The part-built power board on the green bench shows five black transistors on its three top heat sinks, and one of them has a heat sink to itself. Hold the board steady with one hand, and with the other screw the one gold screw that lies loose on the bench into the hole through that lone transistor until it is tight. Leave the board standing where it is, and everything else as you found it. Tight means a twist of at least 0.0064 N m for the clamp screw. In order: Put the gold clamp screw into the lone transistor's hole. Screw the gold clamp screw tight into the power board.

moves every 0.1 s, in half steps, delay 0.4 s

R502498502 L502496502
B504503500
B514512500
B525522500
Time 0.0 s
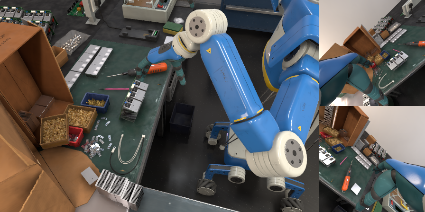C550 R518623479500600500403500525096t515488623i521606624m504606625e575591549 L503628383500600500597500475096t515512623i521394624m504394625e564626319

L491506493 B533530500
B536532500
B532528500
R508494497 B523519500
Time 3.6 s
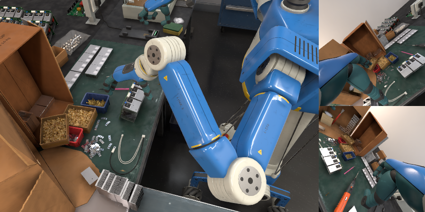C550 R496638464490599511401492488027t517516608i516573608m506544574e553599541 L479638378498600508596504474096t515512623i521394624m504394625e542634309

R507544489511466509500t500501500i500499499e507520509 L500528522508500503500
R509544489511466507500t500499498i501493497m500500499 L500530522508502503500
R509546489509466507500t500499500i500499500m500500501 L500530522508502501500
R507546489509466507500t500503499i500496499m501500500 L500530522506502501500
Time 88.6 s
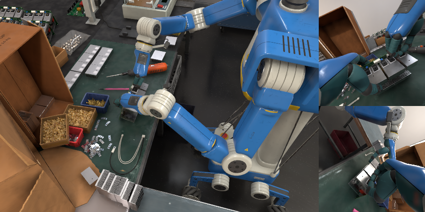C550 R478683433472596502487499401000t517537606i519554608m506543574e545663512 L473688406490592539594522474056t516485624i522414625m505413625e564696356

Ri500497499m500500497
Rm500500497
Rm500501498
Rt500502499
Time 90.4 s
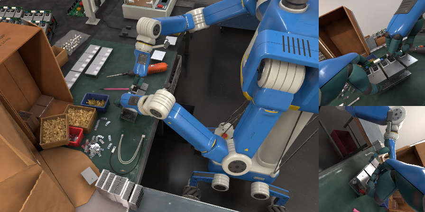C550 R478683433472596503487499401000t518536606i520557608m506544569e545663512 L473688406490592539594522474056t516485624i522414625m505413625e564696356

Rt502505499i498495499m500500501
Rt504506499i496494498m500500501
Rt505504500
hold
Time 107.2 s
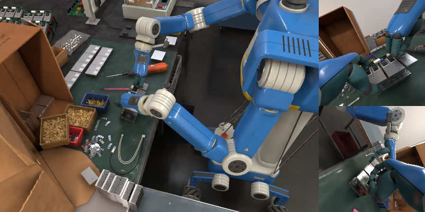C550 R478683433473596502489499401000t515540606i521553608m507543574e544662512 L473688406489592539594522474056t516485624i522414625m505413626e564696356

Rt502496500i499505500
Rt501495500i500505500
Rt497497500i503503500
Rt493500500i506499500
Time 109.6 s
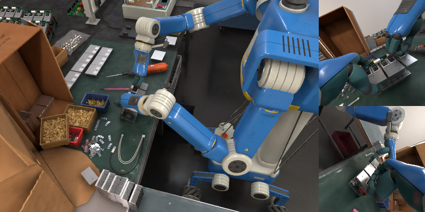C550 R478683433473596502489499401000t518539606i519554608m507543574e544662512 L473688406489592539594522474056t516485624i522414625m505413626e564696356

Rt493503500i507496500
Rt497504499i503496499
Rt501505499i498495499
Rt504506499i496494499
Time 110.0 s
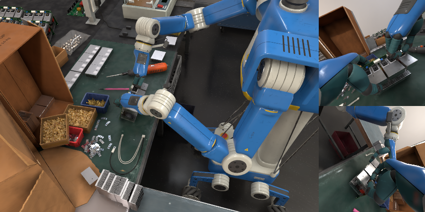C550 R478683433473596502489499401001t516535606i520559608m507543574e545662512 L473688406489592539594522474056t516485624i522414625m505413626e564696356

Rt504504499i496495499
Rt504503500
Rt503502499i498498499
Rt504502499
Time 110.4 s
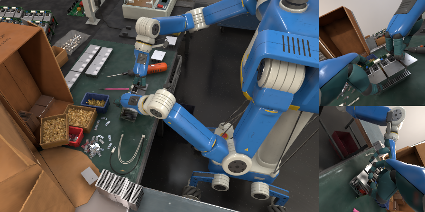C550 R478683433473596502489499401000t511539606i526554607m507543574e545662512 L473688406489592539594522474056t516485624i522414625m505413626e564696356

Rt504502498i498498498
Rt505502498
Ri498497498
Rt504503498
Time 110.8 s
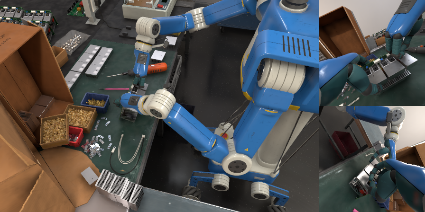C550 R478683433473596502489499401000t513541607i523552608m507543574e545662512 L473688406489592539594522474056t516485624i522414625m505413626e564696356

hold
Rt502499500i499500500
Rt501497500i499503500
Rt501496499i499505499
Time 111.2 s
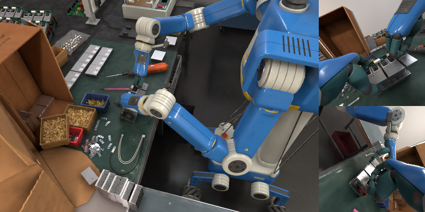C550 R478683433473596502489499401000t516540606i520554608m507543574e545662512 L473688406489592539594522474056t516485624i522414625m505413626e564696356

Rt500496499i500504499
Rt496498500i503502500
Rt493500500i507499500
Rt492503500i508497500
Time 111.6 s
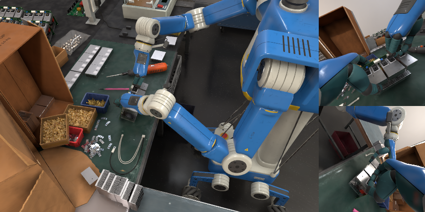C550 R478683433473596502489499401000t518537606i519555608m507543574e545662512 L473688406489592539594522474056t516485624i522414625m505413626e564696356

Rt495504500i505496500
Rt499505500i500495500
Rt503505499i496494499
Rt505505499i496494498
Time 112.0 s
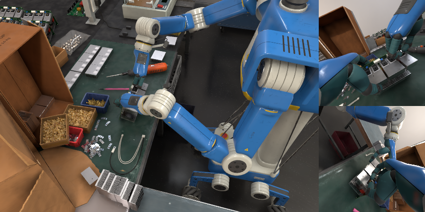C550 R478683433473596502489499401001t515535606i522558608m507543574e545662512 L473688406489592539594522474056t516485624i522414625m505413626e564696356

Ri497497499
hold
Rt504503499
Rt505503498i498497498
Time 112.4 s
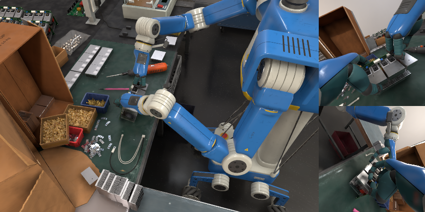C550 R478683433473596502489499401000t511540606i525552607m507543574e545662512 L473688406489592539594522474056t516485624i522414625m505413626e564696356

Rt505503498i498497498
Rt504503498i497497498
Rt504503498
hold
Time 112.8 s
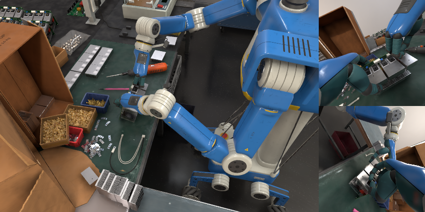C550 R478683433473596502489499401000t513540607i523553609m507543574e544662512 L473688406489592539594522474056t516485624i522414625m505413626e564696356

Rt503503498
Rt502498499i500501499
Rt501496499i499504499
Ri499505500
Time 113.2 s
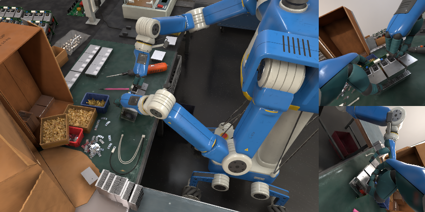C550 R478683433473596502489499401000t517539607i519554608m507543574e544662512 L473688406489592539594522474056t516485624i522414625m505413626e564696356

Rt498497500i502503500
Rt494499500i506500500
Rt492502500i508498500
Rt493503500i506497500
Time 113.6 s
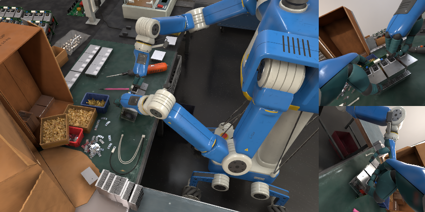C550 R478683433473596502489499401000t519538606i519555608m507543574e544662512 L473688406489592539594522474056t516485624i522414625m505413626e564696356

Rt497504500i501496500
Rt502505500i498495499
Rt504506499i496494498
Rt505504500
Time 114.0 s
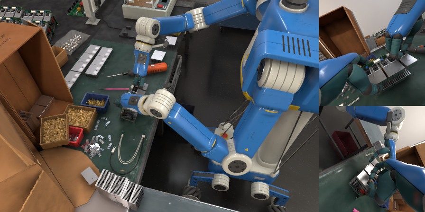C550 R478683433473596502489499401000t513536606i524557608m507543574e545662512 L473688406489592539594522474056t516485624i522414625m505413626e564696356

Rt503502499
Rt503502499i498498499 Lt500465491m499514498
Rt503502499i497498499
Rt504502499
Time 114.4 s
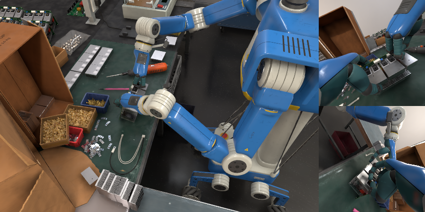C550 R478683433473596502489499401000t512541606i525552607m507543574e545662512 L473688406489592539594522474056t516485624i522414625m505413626e564696356

Rt505502498i498498498
Ri498497498
Rt504503498
Rt503503498
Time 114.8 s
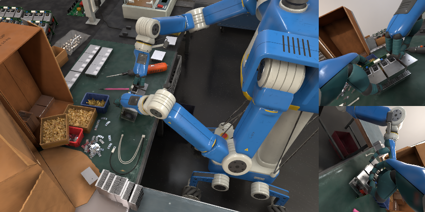C550 R478683433473596502489499401000t514541606i523553608m507543574e545662512 L473688407489592539594522474056t516485624i522414625m504413625e564696356

Rt502499500i499500500
Rt501496500i499503500
Rt501495499i499505499
Rt499497499i501504499
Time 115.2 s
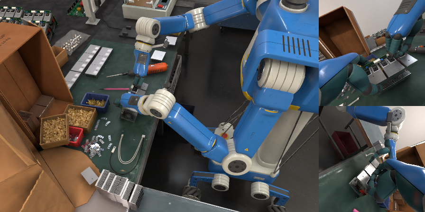C550 R478683433473596502489499401000t517539607i519554608m507543574e545662512 L473688407489592539594522474056t516485624i522414625m504413625e564696356

Rt495499500i504501500
Rt492501500i507498500
Rt492503500i507497500
Rt496504500i504496500
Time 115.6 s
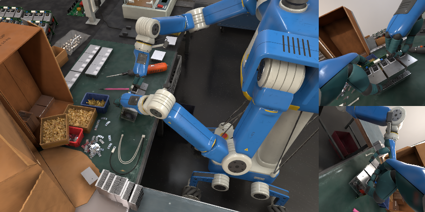C550 R478683433473596502489499401000t519536606i518557608m507543574e545662512 L473688407489592539594522474056t516485624i522414625m504413625e564696356

Rt500505500i499496500
Rt504505499i497494499
Rt504505499i496494498
Rt504503500i497497499
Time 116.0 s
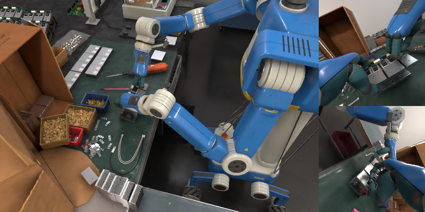C550 R478683433473596502489499401000t511536606i525557608m507543574e545662512 L473688407489592539594522474056t516485624i522414625m504413625e564696356

Rt504502499
hold
Rt503502498i498498498
Rt504502498
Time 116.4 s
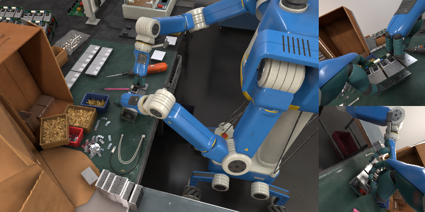C550 R478683433473596502489499401000t512541606i524552608m507543574e545662512 L473688407489592539594522474056t516485624i522414625m504413625e564696356

Rt505502498i498498498
Ri498497498
Rt504503498
hold
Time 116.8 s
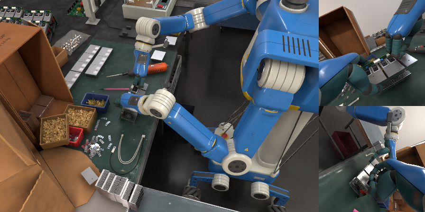C550 R478683433473596502489499401000t514540607i522553608m507543574e545662512 L473688407489592539594522474056t516485624i522414625m504413625e564696356

Rt501498500i500502500
Rt501496500i500505500
Rt500496500
Rt497497500i503503500
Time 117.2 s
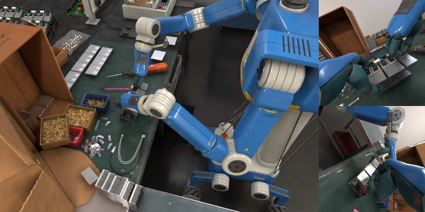C550 R478683433473596502489499401000t518539606i519554608m507543574e545662512 L473688407489592539594522474056t516485624i522414625m504413625e564696356

Rt493499500i506499500
Rt491502500i507497500
Rt494504500i505496500
Rt498505499i501496499
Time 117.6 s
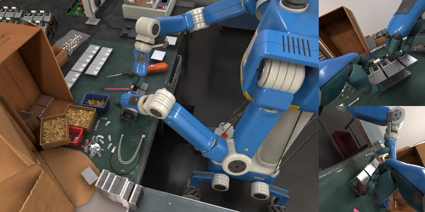C550 R478683433473596502489499401000t519536606i519558608m507543574e545662512 L473688407489592539594522474056t516485624i522414625m504413625e564696356

Rt503505499i498495499
Rt505506499i496494499
Rt504503500
Rt503502499
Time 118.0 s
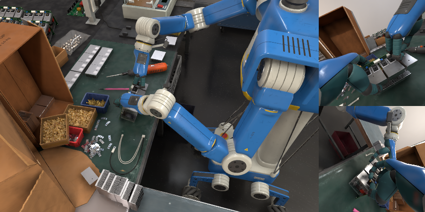C550 R478683433473596502489499401000t510537606i526556608m507543574e545662512 L473688407489592539594522474056t516485624i522414625m504413625e564696356

Rt504502499i498497498
Rt504502498i497498497
Rt505503498
Ri497497498
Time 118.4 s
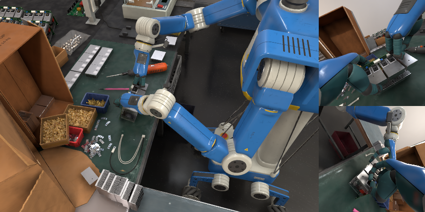C550 R478683433473596502489499401000t512541606i524552609m507543574e545662512 L473687407489592539594522474056t516485624i522414625m504413625e564696356

Rt504503498i498497498
hold
Rt503503498
Rt501499500i499501500
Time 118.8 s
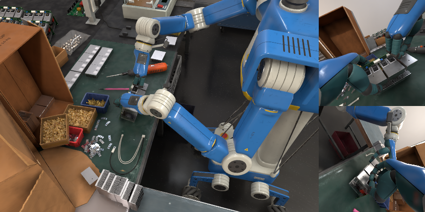C550 R478683433473596502489499401000t515540606i522553608m507543574e545662512 L473688407489592539594522474056t516485624i522414625m504413625e564696356

Rt501496500i499504500
Rt501495499i499505499
Rt498496500i501503500
Rt495499500i505501500
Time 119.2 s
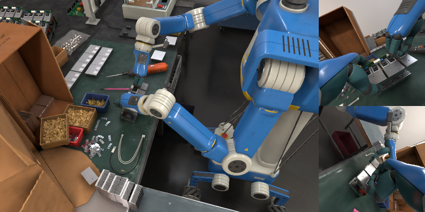C550 R478683433473596502489499401000t518539606i519554608m507543574e545662512 L473688407489592539594522474056t516485624i522414625m504413625e564696356

Rt492502500i508498500
Rt493503500i507497500
Rt497504500i503496500
Rt501505499i498495499
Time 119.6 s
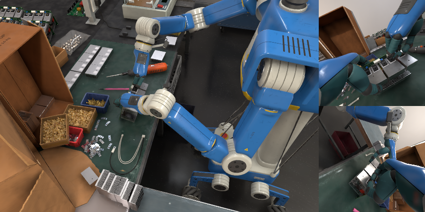C550 R478683433473596502489499401001t518535606i519558608m507543574e545662512 L473688407489592539594522474056t516485624i522414625m504413625e564696356

Rt504506499i496494498
Rt504504499
Ri497496499
Rt503503499
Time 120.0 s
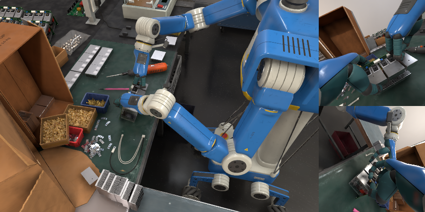C550 R478683433473596502489499401000t510538606i527556608m507543574e545662512 L473688407489592539594522474056t516485624i522414625m504413625e564696356

Rt503503499i497496498
Rt504503498
hold
Rt504503498i498497498
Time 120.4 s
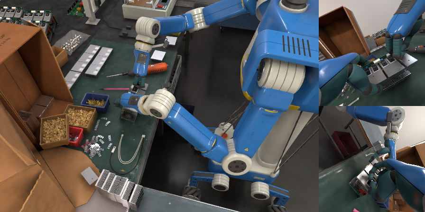C550 R478683433473596502489499401000t513540606i524553609m507543574e544662512 L473688407489592539594522474056t516485624i522414625m504413625e564696356

Rt504503498
hold
Rt502500499i499500499
Rt501497499i499502499
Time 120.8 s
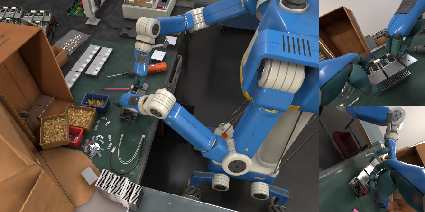C550 R478683433473596502489499401000t516539607i522553609m507543574e545662512 L473688407489592539594522474056t516485624i522414625m504413625e564696356

Rt501496499i499505499
Rt499496500
Rt496498500i503502500
Rt493500500i507499500
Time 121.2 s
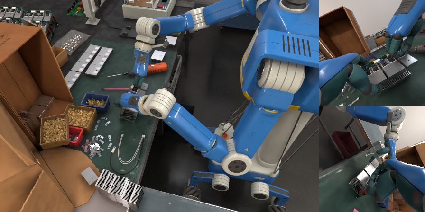C550 R478683433473596502489499401000t518539607i519554609m507543574e545662512 L473688407489592539594522474056t516485624i522414625m504413625e564696356

Rt492503500i508497500
Rt495504500i505496500
Rt499505500i500495500
Rt503505500i497494499
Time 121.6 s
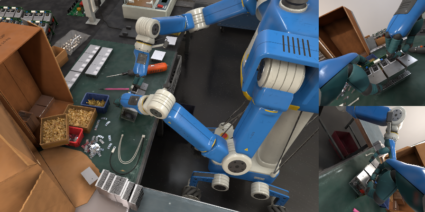C550 R478683433473596502489499401001t516535606i521559608m507543574e545662512 L473688407489592539594522474056t516485624i522414625m504413625e564696356

Rt505506499i496494498
Rt504503499
Ri497497498
Rt504502499
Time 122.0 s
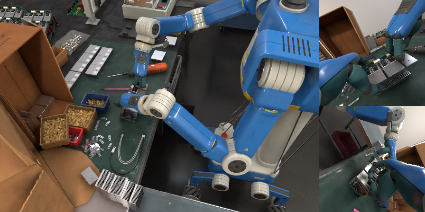C550 R478683433473596502489499401000t510539606i527554608m507543574e545662512 L473688407489592539594522474056t516485624i522414625m504413625e564696356

Rt504502498i497497498
Rt505503498i498497498
Ri498497498
Rt504503498i498497498 Lt500464490m501514497
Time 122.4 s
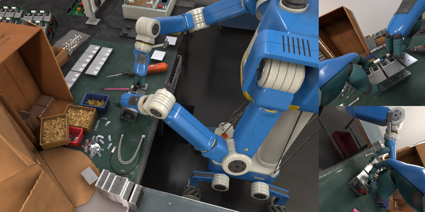C550 R478683433473596502489499401000t512541606i524552608m507543574e545662512 L473688407489592539594522474056t516485624i522414625m504413625e564696356

hold
Rt503503498
Rt502498499i500501499
Rt501496499i499505499
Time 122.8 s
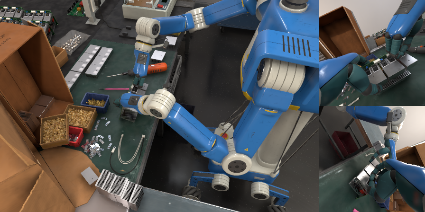C550 R478683433473596502489499401000t516539607i521553608m507543574e545662512 L473688407489592539594522474056t516485624i522414625m504413625e564696356

hold
Rt498497500i502503500
Rt494499500i506500500
Rt492502500i508498500
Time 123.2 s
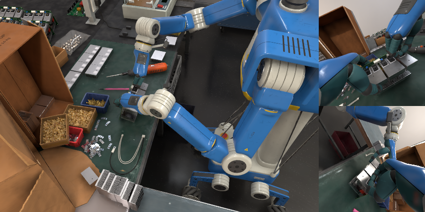C550 R478683433473596502489499401000t518539607i519554608m507543574e545662512 L473688407490592539594522474056t516485624i522414625m505413625e564696356

Rt493503500i506497500
Rt497504500i502496500
Rt502505499i498495499
Rt504506499i495494498
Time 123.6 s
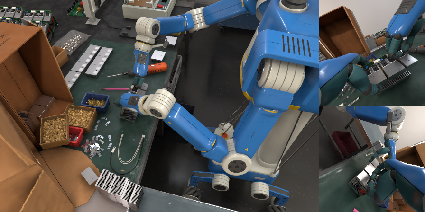C550 R478683433473596502489499401001t516535606i521558608m507543574e545662512 L473688407490592539594522474056t516485624i522414625m505413625e564696356

Rt504504500i496495499
Rt503503500
Rt503503499i498496498
Rt504503498
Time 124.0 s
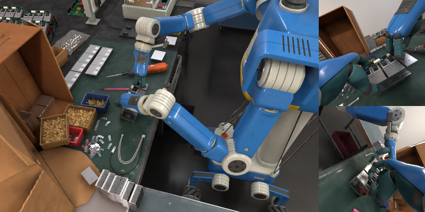C550 R478683433473596502489499401000t511540605i525553607m507543574e545662512 L473688407490592539594522474056t516485624i522414625m505413625e564696356

Ri498497497
Rt504503498i497496497
Rt504503498
Rt504503498
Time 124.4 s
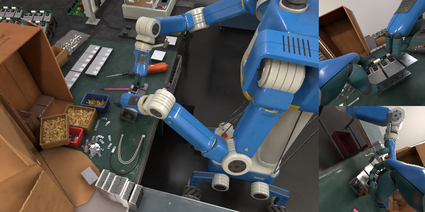C550 R478683433473596502489499401000t513540607i523553609m507543574e544662512 L473688407490592539594522474056t516485624i522414625m505413625e564696356

Rt504503498i500496498
Rt502499500i500500499
Rt501496500i499503499
Rt501495500i499504499
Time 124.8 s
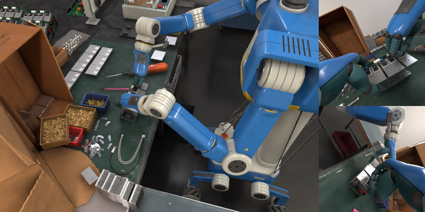C550 R478683433473596502489499401000t516540606i519554609m507543574e544662512 L473688407490592539594522474056t516485624i522414625m505413625e564696356

Rt499496500i501504500
Rt495499500i504501500
Rt492501500i507498500
Rt492503500i507497500 Lt501464490m500514498
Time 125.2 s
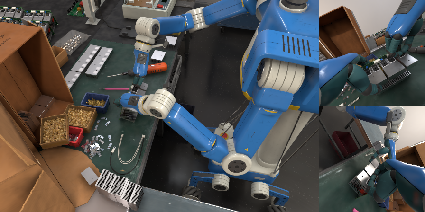C550 R478683433473596502489499401000t519537606i519556608m507543574e545662512 L473688407490592539594522474056t516485624i522414625m505413625e564696356

Rt496504500i504496500
Rt500505500i499495500
Rt504506499i497494499
Rt505505499i496495498
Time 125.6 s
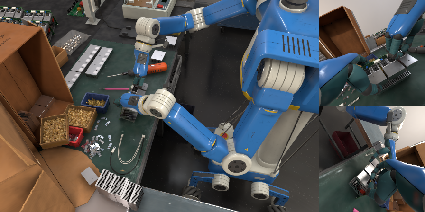C550 R478683433473596502489499401000t514535606i523558608m507543574e545662512 L473688407490592539594522474056t516485624i522414625m505413625e564696356

hold
Rt504502499
Ri498497498
Rt504502499i497497498
